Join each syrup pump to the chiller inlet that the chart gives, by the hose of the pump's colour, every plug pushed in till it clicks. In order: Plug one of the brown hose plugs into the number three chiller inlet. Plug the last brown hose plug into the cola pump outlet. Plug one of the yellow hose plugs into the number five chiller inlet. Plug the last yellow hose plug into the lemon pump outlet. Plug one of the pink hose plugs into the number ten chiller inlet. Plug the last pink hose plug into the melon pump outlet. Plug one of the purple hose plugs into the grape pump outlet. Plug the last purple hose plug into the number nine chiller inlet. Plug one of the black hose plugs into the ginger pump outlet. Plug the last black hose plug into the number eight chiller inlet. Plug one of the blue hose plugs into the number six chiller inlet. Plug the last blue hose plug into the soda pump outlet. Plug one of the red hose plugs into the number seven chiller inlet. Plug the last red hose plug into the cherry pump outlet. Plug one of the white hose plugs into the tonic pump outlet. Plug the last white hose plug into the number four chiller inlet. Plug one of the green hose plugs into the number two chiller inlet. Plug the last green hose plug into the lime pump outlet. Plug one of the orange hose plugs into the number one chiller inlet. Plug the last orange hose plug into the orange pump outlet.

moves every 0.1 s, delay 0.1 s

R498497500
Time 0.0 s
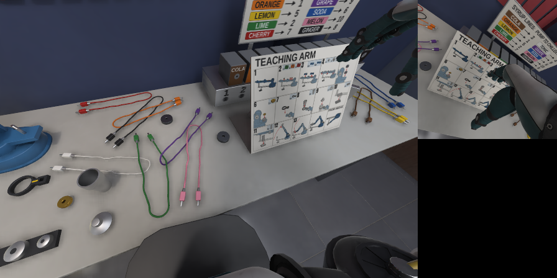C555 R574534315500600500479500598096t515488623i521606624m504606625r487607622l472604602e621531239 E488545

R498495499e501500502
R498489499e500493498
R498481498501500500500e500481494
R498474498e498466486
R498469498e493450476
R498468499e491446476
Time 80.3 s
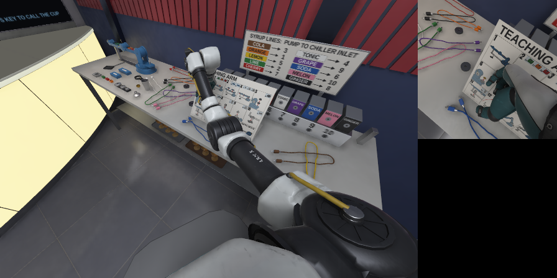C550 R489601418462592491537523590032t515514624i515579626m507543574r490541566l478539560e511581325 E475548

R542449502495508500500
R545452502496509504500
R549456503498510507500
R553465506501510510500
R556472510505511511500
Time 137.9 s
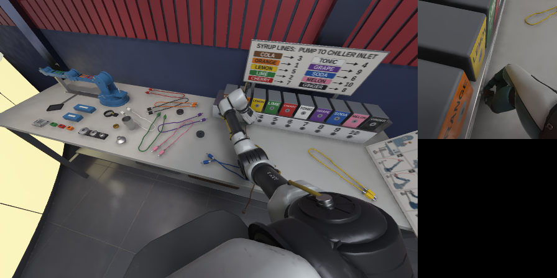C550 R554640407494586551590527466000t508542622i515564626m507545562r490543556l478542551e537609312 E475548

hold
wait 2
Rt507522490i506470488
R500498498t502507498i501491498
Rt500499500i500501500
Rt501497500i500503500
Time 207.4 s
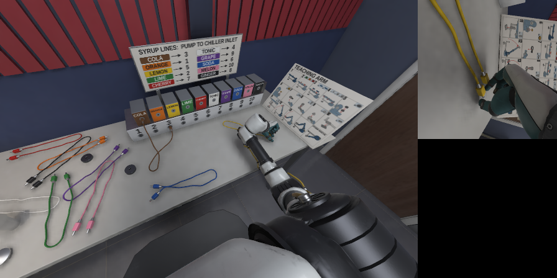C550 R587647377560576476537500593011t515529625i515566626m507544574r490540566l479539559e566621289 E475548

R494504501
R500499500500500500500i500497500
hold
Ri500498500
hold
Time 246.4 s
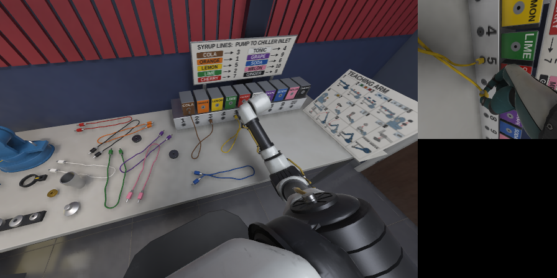C550 R558626402556576534434516573002t515535624i516558625m506546563r490542556l478542551e566615297 E475548

R472453505501472496500
R465460499500470499500
R458472490497469501500
R455484484495469503500
R452495482494469504500
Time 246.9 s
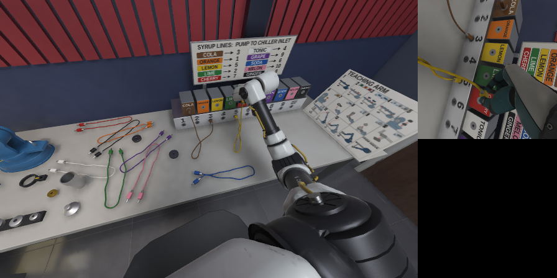C550 R543608404538574556409519536002t515535624i516558625m506546563r490542556l478542551e567607306 E475548

R452502483495468506500
R454513488495470509500
R458522494496474512500
R469524501497481512500
R482520505499488509500
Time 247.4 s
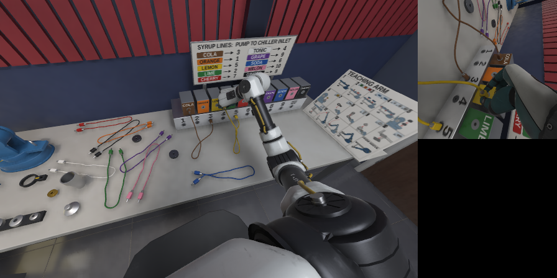C550 R517613398494580559402507481002t515535624i516558625m506546563r490542556l478542551e563607309 E475548

R493511505500495506500
hold
R499499499
hold
hold
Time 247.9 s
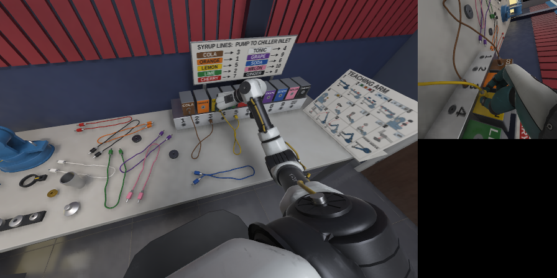C550 R514617400484580559403500474002t515535624i516558625m506546563r490542556l478542551e561607309 E475548

hold
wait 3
R499498501501501500500
R498498504
R497498506501501500500
R497498506
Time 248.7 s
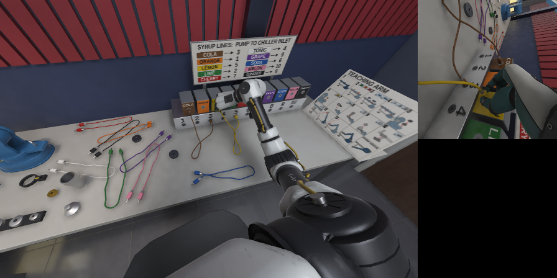C550 R514617401485579559403500475002t515535624i516558625m506546563r490542556l478542551e560607310 E475548

R497498505
R498498504
R498498503t506532484i506471485r500501499
R499498503
R498498503
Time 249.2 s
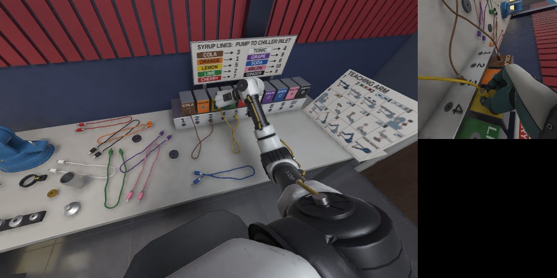C550 R513617404485579560403500476002t515535624i516558625m506546563r490542556l478542551e557606312 E475548

R498498502
hold
hold
R500498501
hold
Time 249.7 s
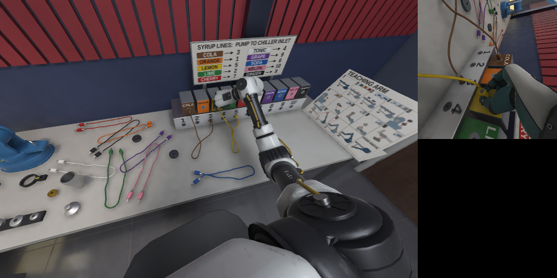C550 R512617405485579559403500476002t517535624i516559625m506546563r490543556l478542551e556606313 E475548

hold
hold
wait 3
R500498503501498500500t504533484i507469484
R501498504501496500500t504533483i507468483
R501498506500494499500
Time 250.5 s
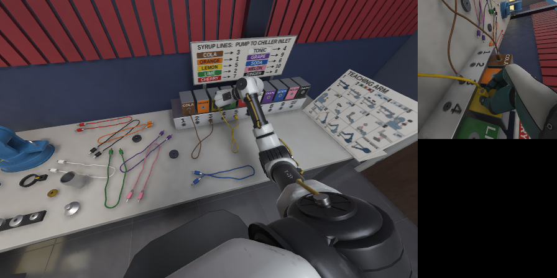C550 R512617405484579559403500475002t517535624i516559625m506546563r490543556l478542551e556606313 E475548

R501499507500494499500
R500499507500494500500
R500499507501494500500
R500499508501495500500
R500499508501496500500
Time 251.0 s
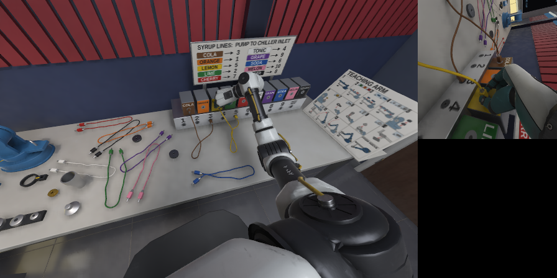C550 R513617407478579557407500464002t518536623i516559625m506546563r490543556l478542551e554602317 E475548

Rt501532484i507467482
hold
hold
R498501507501499500500
R498501509501498500500
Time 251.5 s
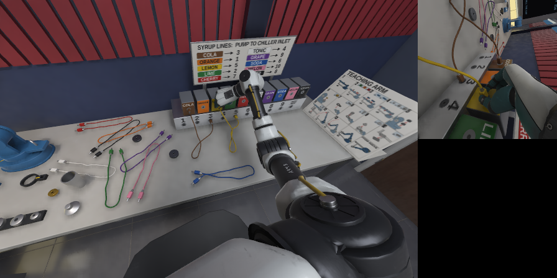C550 R513617408476579556408500460001t519536623i516559625m506546563r490543556l478542551e553600319 E475548

R497501510501497500500
R498501511501497500500
R499501509500496499500
R499501510500496499500
R498502510501497500500
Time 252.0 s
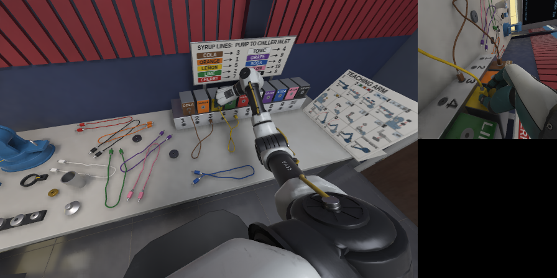C550 R512617409472579554411500454000t520538623i516560625m506546563r490543556l478542551e551597322 E475548

R498502510501498500500
hold
R498502509
hold
hold
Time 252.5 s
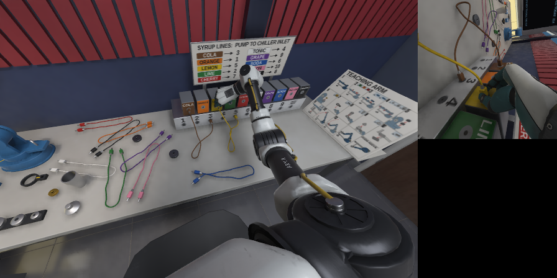C550 R512617410470579553413500450000t522540622i516562625m506546563r490543556l478542551e549595324 E475548

R497501505501509500500t498515494i503480493
R496501501501516500500t500499500i500499500
R495500498501520500500t500498500i500502500
R495499496501518500500t500496500i500504500
R495498495501512500500t498492501i500506500m500500502r500499502l500499501
